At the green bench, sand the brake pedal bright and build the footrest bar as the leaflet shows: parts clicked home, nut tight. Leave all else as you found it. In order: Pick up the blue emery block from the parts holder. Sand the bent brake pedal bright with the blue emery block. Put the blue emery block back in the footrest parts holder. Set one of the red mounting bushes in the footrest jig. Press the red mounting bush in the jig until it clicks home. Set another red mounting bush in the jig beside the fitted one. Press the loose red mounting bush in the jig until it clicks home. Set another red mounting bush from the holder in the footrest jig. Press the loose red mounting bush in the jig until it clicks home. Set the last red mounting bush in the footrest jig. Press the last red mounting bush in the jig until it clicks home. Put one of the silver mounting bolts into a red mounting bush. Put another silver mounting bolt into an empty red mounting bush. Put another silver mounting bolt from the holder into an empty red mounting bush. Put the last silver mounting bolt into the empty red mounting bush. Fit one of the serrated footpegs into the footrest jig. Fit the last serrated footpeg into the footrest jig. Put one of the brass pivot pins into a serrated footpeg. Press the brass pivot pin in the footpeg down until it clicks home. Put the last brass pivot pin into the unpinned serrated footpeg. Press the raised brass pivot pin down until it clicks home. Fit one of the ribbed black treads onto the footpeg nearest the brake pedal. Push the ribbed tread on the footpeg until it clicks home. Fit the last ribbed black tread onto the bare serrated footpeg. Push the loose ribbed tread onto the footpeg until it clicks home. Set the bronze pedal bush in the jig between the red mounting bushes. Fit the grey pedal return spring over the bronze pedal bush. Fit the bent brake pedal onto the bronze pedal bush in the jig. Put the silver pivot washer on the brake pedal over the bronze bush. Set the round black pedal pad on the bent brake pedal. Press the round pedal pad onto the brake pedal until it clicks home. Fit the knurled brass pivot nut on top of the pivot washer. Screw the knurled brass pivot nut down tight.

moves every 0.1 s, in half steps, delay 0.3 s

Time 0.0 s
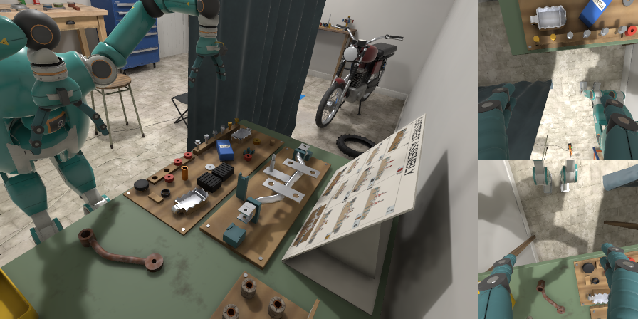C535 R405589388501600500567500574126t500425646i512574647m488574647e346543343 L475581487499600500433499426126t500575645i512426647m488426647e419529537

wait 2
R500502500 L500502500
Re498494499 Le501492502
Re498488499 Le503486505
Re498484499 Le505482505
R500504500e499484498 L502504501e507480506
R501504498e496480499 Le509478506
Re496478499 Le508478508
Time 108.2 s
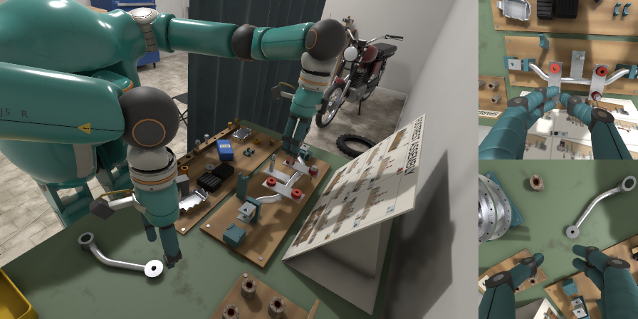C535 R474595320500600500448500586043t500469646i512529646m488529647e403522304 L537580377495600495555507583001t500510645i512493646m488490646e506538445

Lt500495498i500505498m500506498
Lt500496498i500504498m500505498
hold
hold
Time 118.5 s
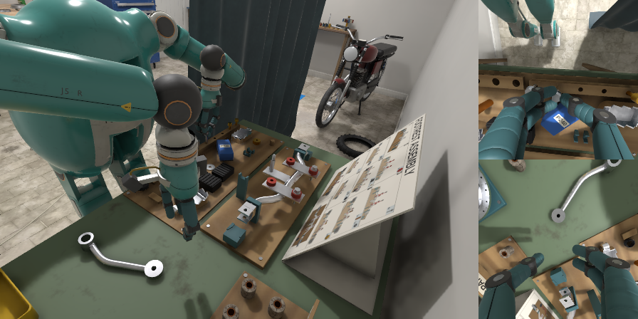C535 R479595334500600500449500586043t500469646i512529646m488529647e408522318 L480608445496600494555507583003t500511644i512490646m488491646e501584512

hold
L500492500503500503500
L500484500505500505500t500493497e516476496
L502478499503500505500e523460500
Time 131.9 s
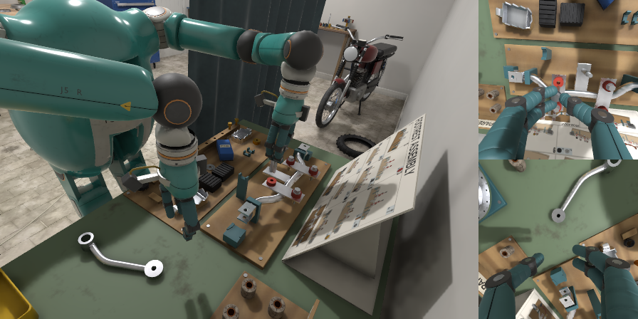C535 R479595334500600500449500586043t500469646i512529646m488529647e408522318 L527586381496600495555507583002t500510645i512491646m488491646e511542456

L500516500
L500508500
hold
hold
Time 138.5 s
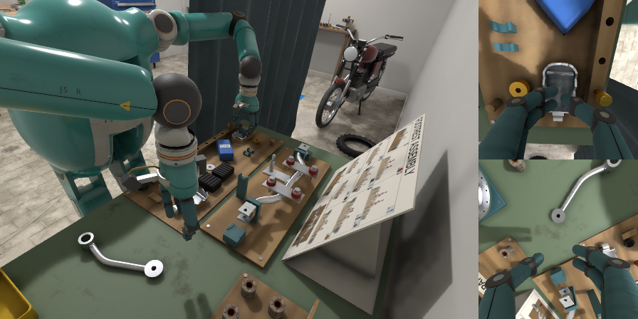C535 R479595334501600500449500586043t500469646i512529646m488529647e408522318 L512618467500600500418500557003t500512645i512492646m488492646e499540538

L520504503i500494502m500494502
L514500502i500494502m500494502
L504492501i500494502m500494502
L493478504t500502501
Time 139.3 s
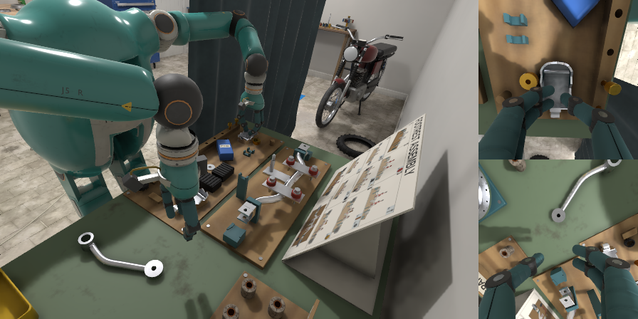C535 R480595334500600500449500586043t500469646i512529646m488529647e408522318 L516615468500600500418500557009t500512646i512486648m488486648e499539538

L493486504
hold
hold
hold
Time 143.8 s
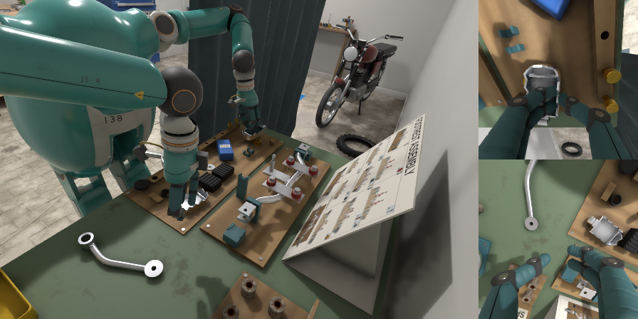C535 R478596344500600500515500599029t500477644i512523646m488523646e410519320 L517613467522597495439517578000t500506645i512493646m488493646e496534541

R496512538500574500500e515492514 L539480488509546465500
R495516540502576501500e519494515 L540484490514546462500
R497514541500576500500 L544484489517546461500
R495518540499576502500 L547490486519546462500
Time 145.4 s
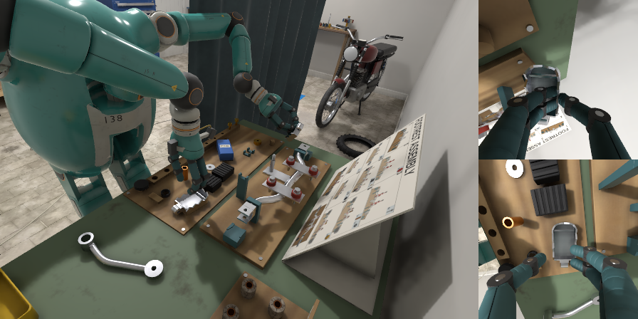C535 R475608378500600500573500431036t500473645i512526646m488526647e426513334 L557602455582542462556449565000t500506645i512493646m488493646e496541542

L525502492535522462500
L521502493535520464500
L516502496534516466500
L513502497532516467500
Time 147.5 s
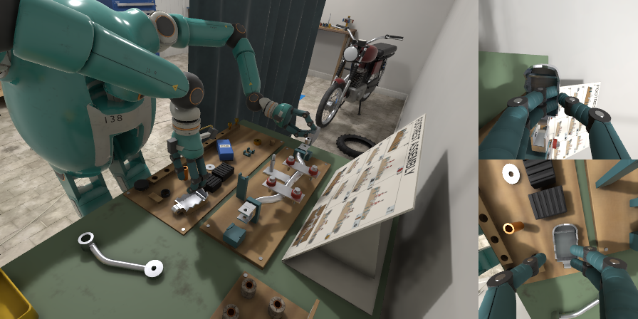C535 R475608378500600500570500429036t500473645i512526646m488526647e426514335 L569603450583512445510401493000t500506645i512493646m488493646e499551538

L494506484
L490506483
L486504482
L486502482
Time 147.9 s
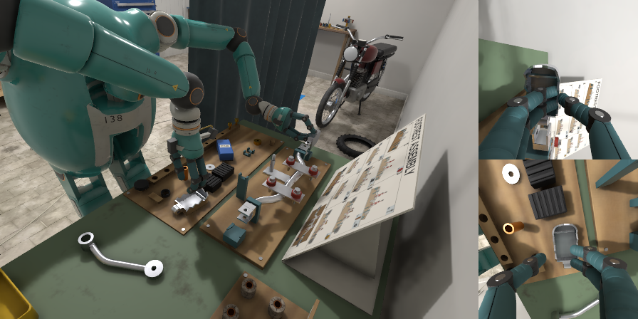C535 R475608378500600500570500429036t500473645i512526646m488526647e426514335 L568604446582511444509401494000t500506645i512493646m488493646e499553537

L488500482
L488500482
L491500487
L494500492
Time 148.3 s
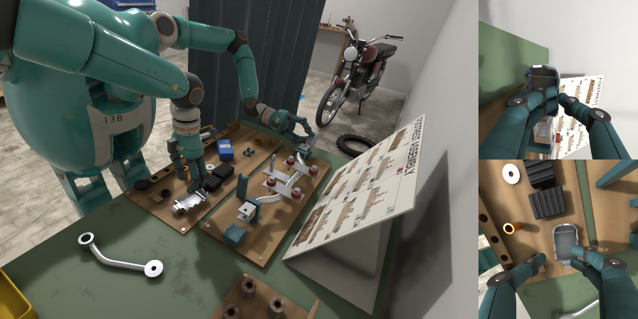C535 R475608378500600500570500429036t500473645i512526646m488526647e426514335 L565605442582511444508401494000t500506645i512493646m488493646e500556535

L497498495
hold
hold
hold
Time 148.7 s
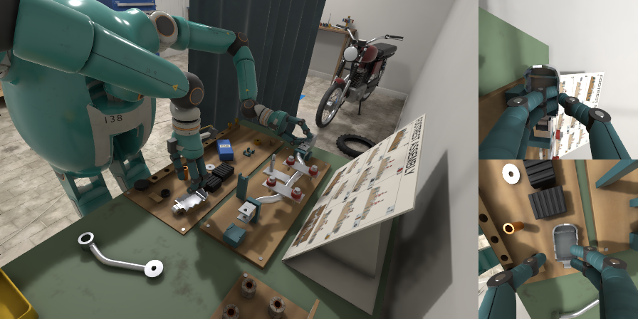C535 R475608378500600500570500429036t500473645i512526646m488526647e426514335 L564605440582511444509401494000t500506645i512493646m488493646e501557534

hold
hold
L499498498
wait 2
R496514501501498498500t500503500i500496500m500496500 L498500499t500474484i500522487m500524487
R493528502501494498500t500504500m500495500 Lt500491496i500508497m500509497
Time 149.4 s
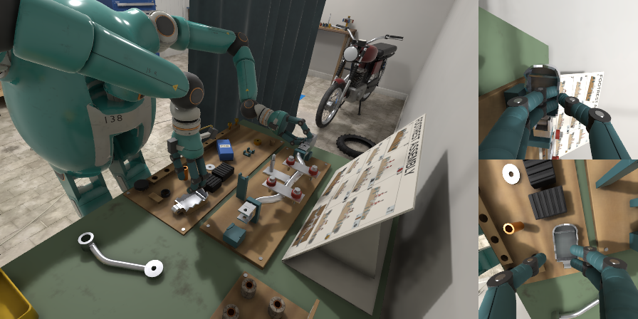C535 R475608378500600500570500429036t500473645i512526646m488526647e426514335 L564605440582511444508401494000t500506645i512493646m488493646e501557534

R491540504500494500500t500504500i500496500m500495500 L496498499t500501500i500499500m500499500
R493542502498494499500t500504500i500496500m500495500 L496498501t500502500i500498500m500498500
R495538503t500504500i500496500m500495500 Lt500503499i500497499m500497499
R498528501500498500500t500504500i500496500m500495500 L496500501t500503499i500497499m500497499
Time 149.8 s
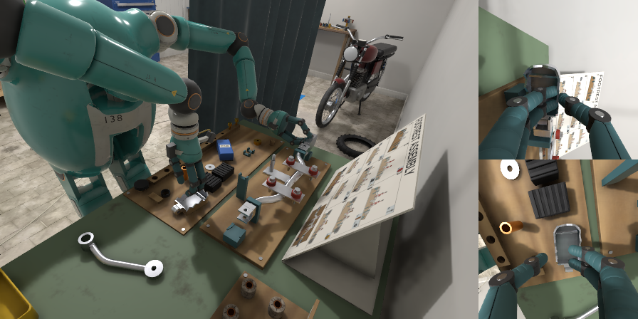C535 R474612379500600500572500431030t500476645i512523646m488523647e426515334 L564605440582511444508401494000t500507645i512492646m488493647e501557534

R498516499t500504500i500496500m500495500 L490498506t500512500i500488500m500488499
R498508499t500504500i500496500m500495500 L484498512i500487500m500488500
R500502500t500504500i500496500m500495500 L476498518i500491500m500492500
Rt500504500i500496500m500495500 L472498519t500504500i500498500
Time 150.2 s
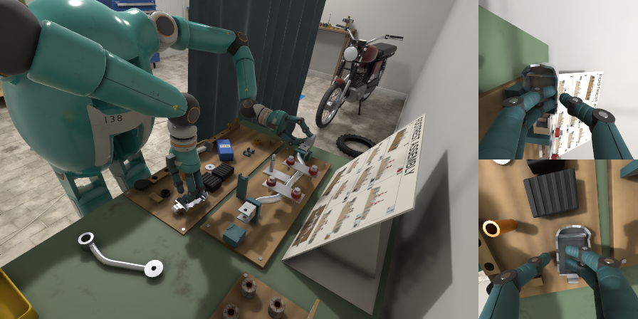C535 R473619379500600500574500432020t500481645i512518646m488517647e429520335 L563604440582511444508401494006t500511645i512488646m488488646e501556534

Rt500504500i500496500m500495500 L477498517
Rt500504500i500496500m500495500 L483498510
Rt500504500i500496500m500495500 L492498506
Rt500504500i500496500m500495500 Lm500501500
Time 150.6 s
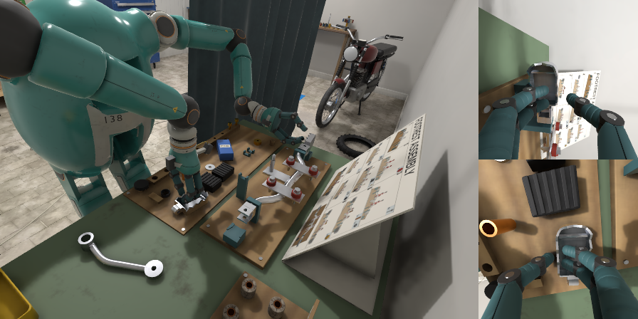C535 R473620379500600500574500432010t500486645i512514646m488511647e429521335 L558604444582511444509401494026t500521645i512478646m488479646e499554537

Rt500504500i500496500m500499499
Rt500499500i500495500m500500499
Ri500495500
Rt500513494i500491496m500488495
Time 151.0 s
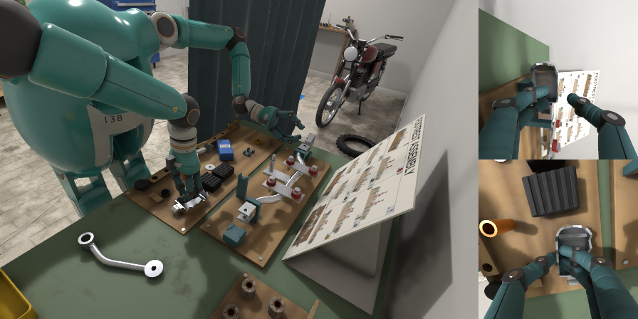C535 R473620379500600500574500432002t500490645i512509646m488507647e429520335 L556603445582511444508401494026t500522645i512479646m488479646e498553538

Rt500528484i500482490m500478489
Rt500536474i500475483m500471483
Rt500534475
Ri500475484
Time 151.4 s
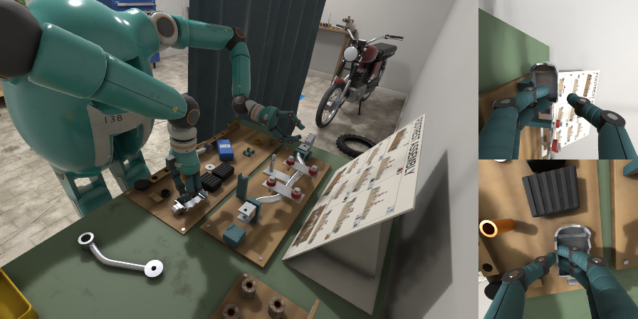C535 R473620379500600500574500432000t500491645i512506646m488506646e429521335 L556603445582511444509401494026t500522645i512479646m488479646e498553538

Rt500533476
Lt500505500i500495500m500495500
R501490496501502496500 L498498499492494512500t500510500i500490500m500490500
R504478493503504495500 L498494499486486527500e505482495
R505472489513510491500 L496492501484482535500
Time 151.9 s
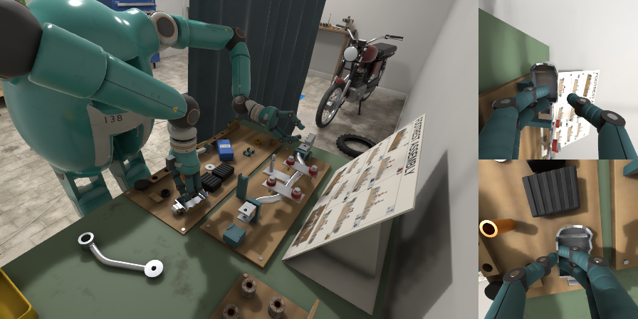C535 R473620379500600500574500432000t500492644i512506646m488505646e429521335 L556603445582511444509401494026t500522645i512479646m488479646e498553538

R506470485522518487500e453488460 L491492504483478539500
R505472481529524485500t500532478i500474484m500471482 L488494507482476543500
R508468479531528484500 L485492510481474547500
R508470477536532483500 L479492515483472549500
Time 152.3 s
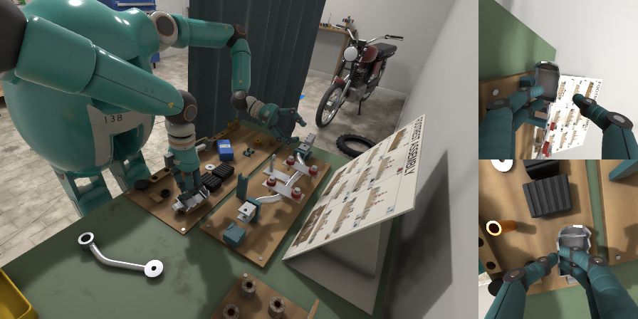C535 R474615377506600506570500428000t500493644i512506646m488506646e422518329 L555603446584523451529404505045t500532645i512469646m488470646e499549538

R509472475540536482500 L473490517484470552500
R509474473543540480500 L468492520486470552500
R512476472543542478500 L465494524488468553500
R513478468543544478500 L459496528490466553500
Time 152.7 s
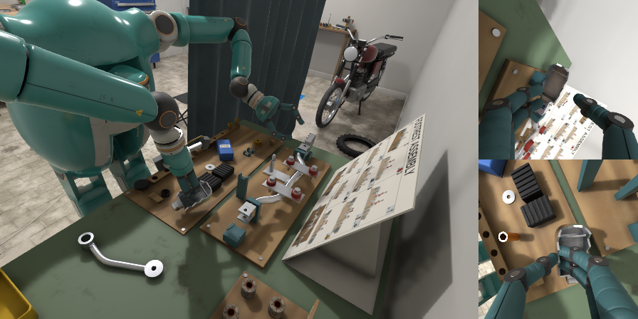C535 R476609373522594528552513416000t500493644i512506646m488506646e406521318 L551602449580547463558422525046t500532645i512469646m488469646e499541538

R513480466543544478500e430528475 L456496532492466552500
R516482465544546477500e439528481 L451496536494464552500
R516486465543546478500e446532485 L448496538494464554500
R516490465543546478500e458532489 L446498537494464552500
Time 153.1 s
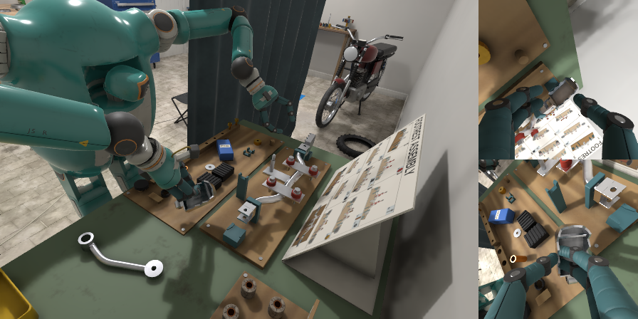C535 R479603367548576544527535410000t500493644i512506646m488506646e389527310 L543601454563573476574452547046t500532645i512469646m488469646e497532539

R518490465543546478500e475522493 L448498538495462550500
R517494467543546478500e488518497 L448502540497462549500
R520494464539546479500 L448500538498466545500
R518498465536546481500 L451500536500472539500
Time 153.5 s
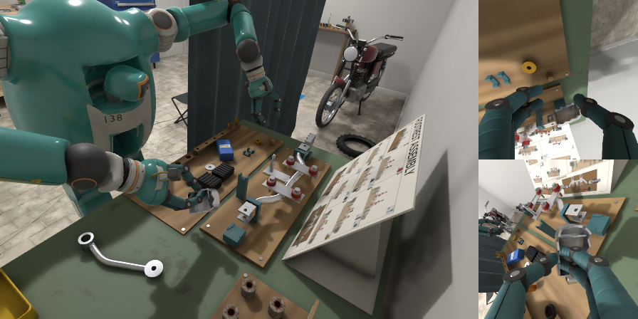C535 R483600359574551544505561421000t500493644i512506646m488506646e380534308 L531600463536592487571483568046t500532645i512469646m488469646e493525542

R517504469536546481500 L451504535502478532500
R516500471534546482500t500531479i500473483m500470481 L454502531505490518500
R516502473531544484500 L457502530506500508500
R515504475529544485500 L462502527507504504500
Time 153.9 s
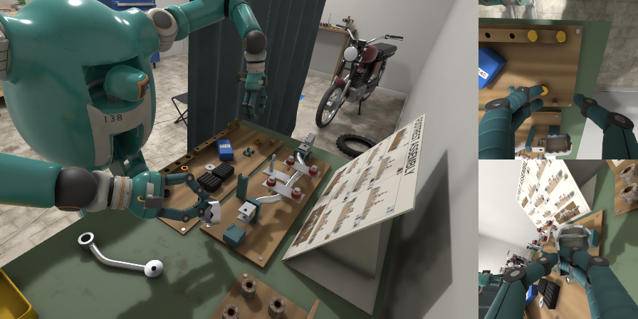C535 R488599352592527527492582444000t500493644i512506646m488506646e380540307 L519601471508599491555503584046t500532645i512469646m488469646e489521545

R514504479528544487500 L467502522508504502500
R513504481526542488500e536542512 L474502518506504502500
R511506482523542490500e540542515 L479502515505504503500
R508506486521540491500e539544517 L480502511
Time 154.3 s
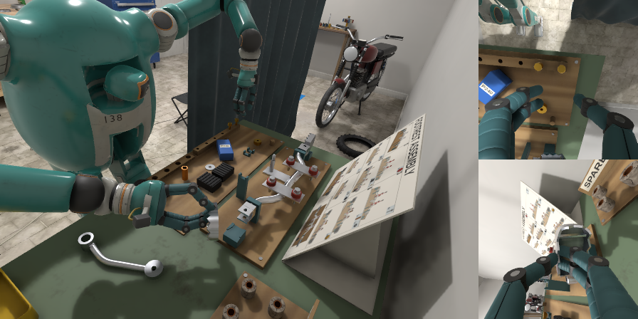C535 R491599346599514502488593466000t500493644i512506646m488506646e384548308 L511601477502600496553503585046t500532645i512469646m488469646e485518547

R507506489519538493500e537542518 L485500510
R508504492516534494500 L492500506502500501500
R507504496516532496500
R505506497513530497500
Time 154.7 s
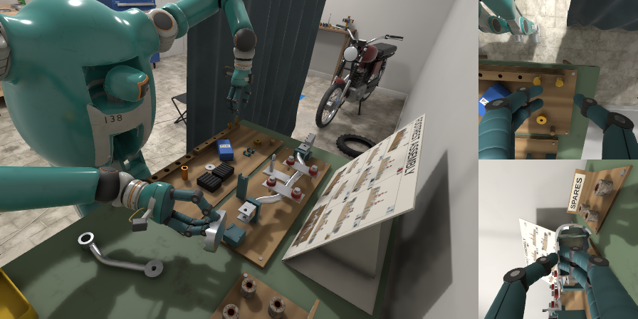C535 R493600341595508470488599490000t500493644i512506646m488506646e393559312 L505601481500600499555500583046t500532645i512469646m488469646e482515548

R502506499511526499500
R501504498506518500500
R500504500
R500502500500502500500e508498502
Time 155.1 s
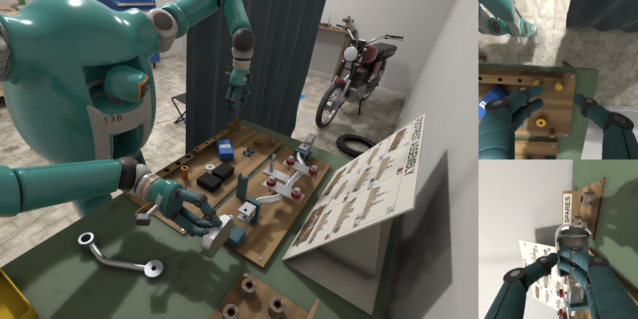C535 R494601339587510452490599503000t500493644i512506646m488506646e399565316 L505601482500600500555500583046t500532645i512469646m488469646e482515548

hold
hold
hold
hold
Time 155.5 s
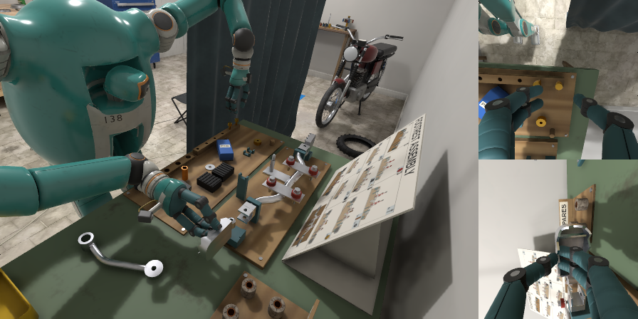C535 R494602339583512445490599507000t500493644i512506646m488506646e401568318 L505601482500600500555500583046t500532645i512469646m488469646e482515548

hold
Rt500530480m500469480
hold
hold
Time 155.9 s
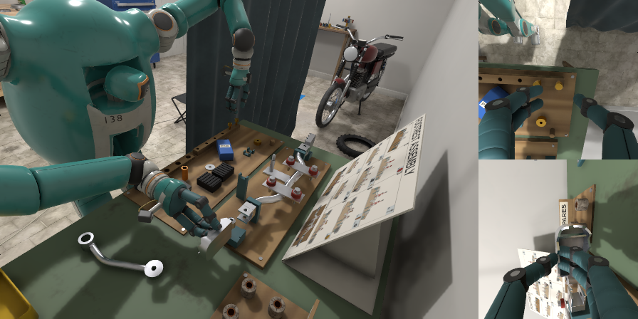C535 R494602339583512445490599506000t500493644i512506646m488506646e402568318 L505601482500600500555500583046t500532645i512469646m488469646e482515548

hold
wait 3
R507504504501498502500
R516508509502498507500
R518506511502498507500
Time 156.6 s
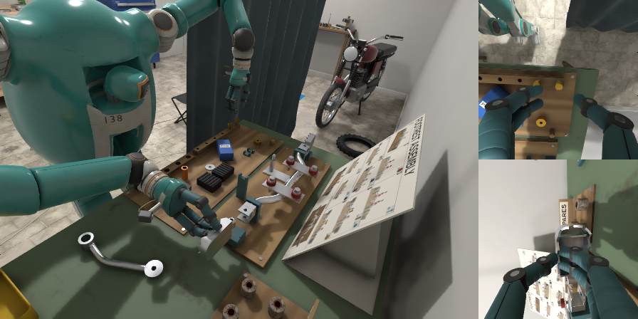C535 R494602339583512445490599506000t500493644i512506646m488506646e402568318 L505601482500600500555500583046t500532645i512469646m488469646e482515548

R514506510501498504500
R511506511501498502500
R512506518
R511504520
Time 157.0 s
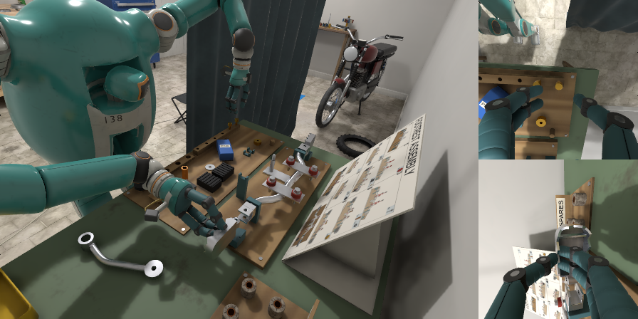C535 R497604340583516446486599508000t500493644i512506646m488506646e404568318 L505601482500600500555500583046t500532645i512469646m488469646e482515548

R511502520
R512500518e507518512
R510500517e503522513
R507500512e501520511
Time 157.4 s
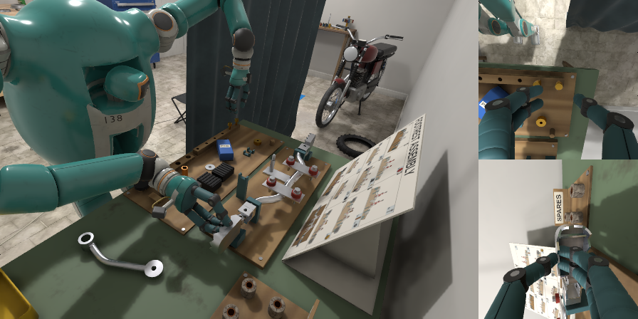C535 R500605344583517447486599508000t500493644i512506646m488506646e406569321 L505601482500600500555500583046t500532645i512469646m488469646e482515548

R506500510e498518508
Re495516505
hold
Re496508501
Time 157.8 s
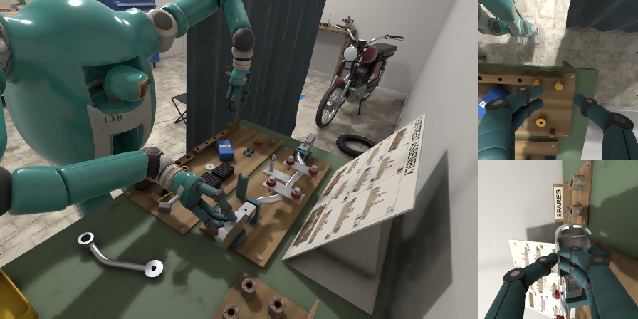C535 R502605347583517447485599508000t500493644i512506646m488506646e407574324 L505601482500600500555500583046t500532645i512469646m488469646e482515548

Rt500530481m500469479
hold
hold
Rt500516492i500485493m500483491 L499514502t500496500i500504500m500505500
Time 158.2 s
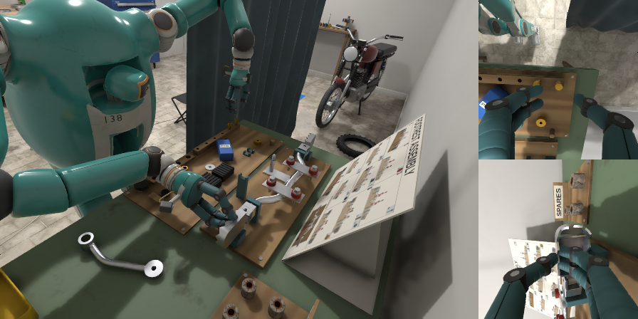C535 R502605347583517447485599508000t500493644i512506646m488505646e407576324 L505601482500600500555500583046t500532645i512469646m488469646e482515548

Rt500500499i500499500m500500501 L501530504
R498498501t500499500i500501500m500501500 L501540504t500496500i500504500
Rt500498500i500503500m500503500 L501542502t500496500i500504500m500504500
R498498501t500497499i500503499m500503499 L501536502t500496500i500504500m500504500
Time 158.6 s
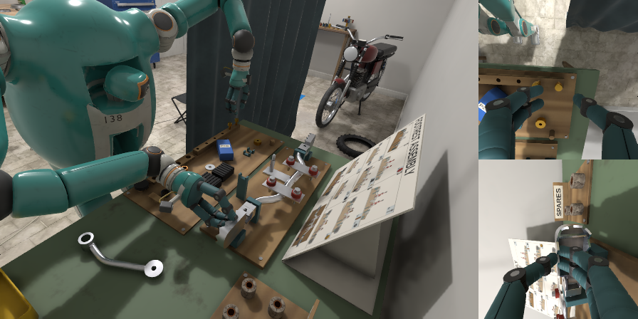C535 R502605347583517447486599508000t500491644i512507646m488506646e406576324 L505604482500600500555500583040t500529645i512471646m488473646e483516547

R497500503t500492500i500509499m500510499 L500528500t500496500i500504500m500504500
R490498506t500490501i500511500m500512500 L500516500t500496500i500504500m500504500
R482498512t500492501 L500508500t500496500i500504500m500504500
R475496514t500495501 Lt500496500i500504500m500504500
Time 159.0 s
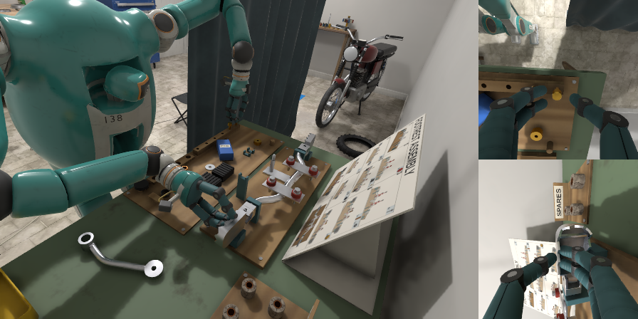C535 R502604348583516447486599508007t500487644i512511646m488511646e406576324 L505612482500600500555500583031t500525645i512476646m488477646e486520547

R473494517 Lt500496500i500504500m500504500
R475494514 Lt500496500i500504500m500504500
R482498512 Lt500496500i500504500m500504500
R492500506 Lt500496500i500504500m500504500
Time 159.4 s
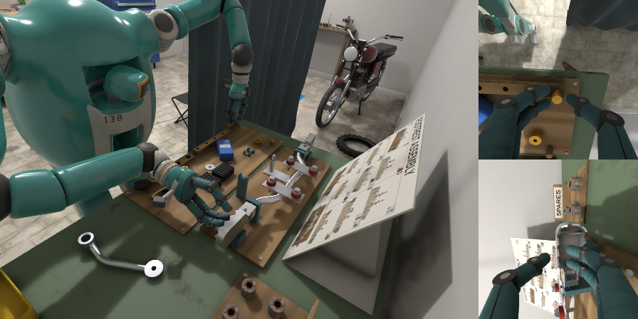C535 R497604351583517447485599508024t500479645i512520646m488521647e405578324 L505613482500600500555500583022t500520645i512480646m488482646e486520547

Lt500496500i500504500m500504500
Lt500496500i500504500m500504500
Lt500496500i500504500m500504500
Lt500496500i500504500m500505500
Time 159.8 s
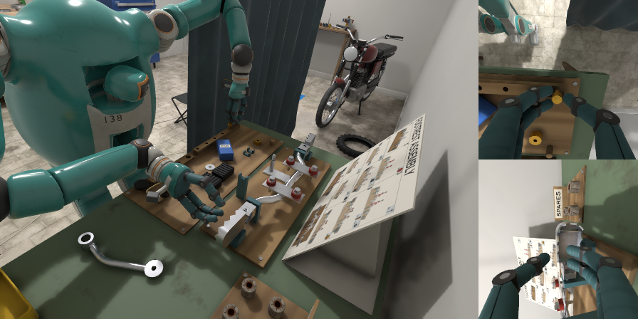C535 R494603352583516447486599508025t500479645i512520646m488521647e404579324 L505613482500600500555500583012t500515645i512485646m488486646e486520547

Lt500501500i500504500m500499500
Lt500499500i500501500m500501500
Lt500495498i500502499m500504498
Lt500492497i500503498m500506498
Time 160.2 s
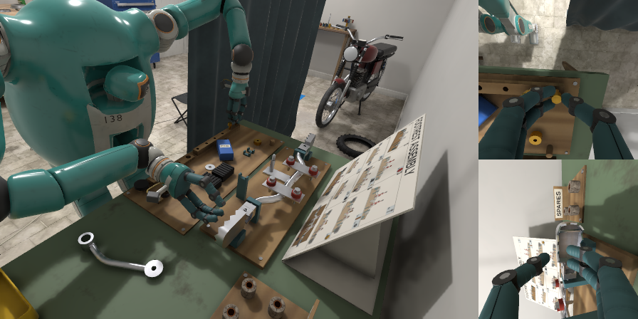C535 R494603352583516447486599508025t500479645i512520646m488521647e404579324 L505613482500600500555500583007t500513646i512488647m488488647e486520547

Lm500505498
Lt500494498i500504499m500506498
R498498499498496501500t500495500i500505500m500504500 L500498500i500504499
R494494498489484503500t500487500i500513500m500513500 L500490500
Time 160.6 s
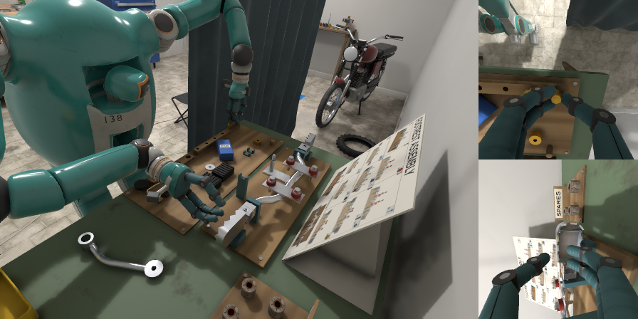C535 R494603352583516447486599508025t500479645i512520646m488521647e404579324 L505613482500600500555500583006t500512645i512489646m488489647e486520547

R489488495478470506500t500483500i500517500m500516500 L500478500
R486484492466460512500 L498464499
R486482492459454514500i500507500m500507500 L501456496
R484480491451450514500t500498500 L519460482
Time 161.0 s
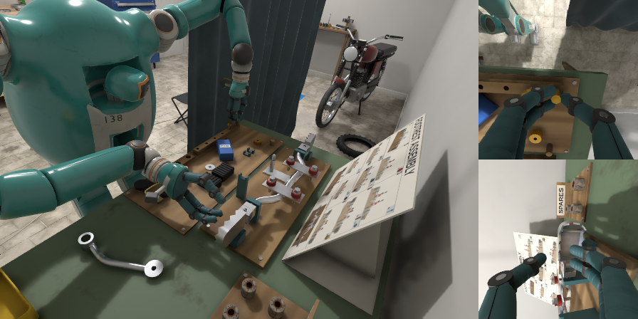C535 R493602352588514456483598497047t500467646i512531647m488531647e400574319 L505611482500600500555500583006t500512645i512489646m488489647e485519547

R482480491441446513500e446408463 L538470465t500494497i500504498
R484480491432444513500e448404471 L556478447
R484480491430444512500e449410480 L567480437t500493497m500506498
R484486491437452510500e459428489 L570482434e564546449
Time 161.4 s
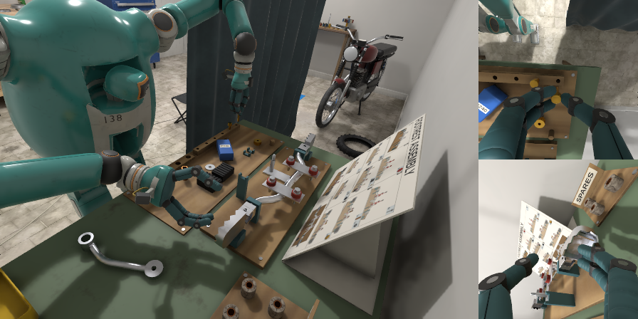C535 R490598352597513481481590460059t500461645i512538646m488538647e391562312 L508603480500600500555500583006t500512645i512489646m488489647e484517547

R488492492448462507500 L570482434
R489488495455466505500 L572480434
R490488497455468505500 L569484436500500500500
R490490497453468506500 L569482436
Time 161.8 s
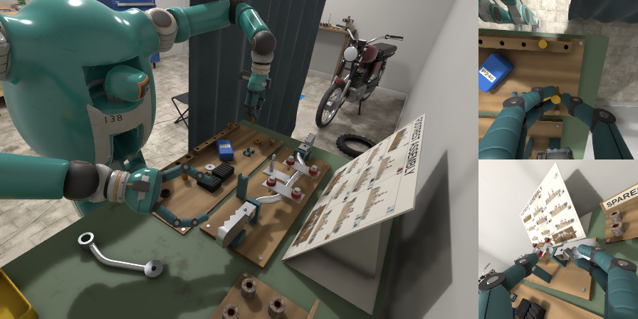C535 R487595351597519511498557418060t500461645i512538646m488538647e381543307 L522599466500600500555500583005t500511645i512489646m488489647e497528538

R489490495451468505500 L570480434
R489490495449466503500 L570482432
R490490497449466503500 L570482434i500505498m500507497
R490490497449466505500 L569482438t500493497m500508497e525502416
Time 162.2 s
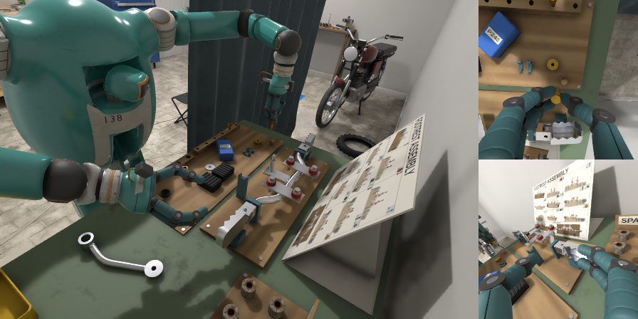C535 R484593350592530526518525405060t500461645i512538646m488538647e376534307 L537595452499600500556500583005t500511645i512489646m488489647e508536523

R488490499449464505500 L566484439e518496416
R488492499449464505500 L555486449
R488492497449464505500 L541488461
R490490499451462505500 L522494479
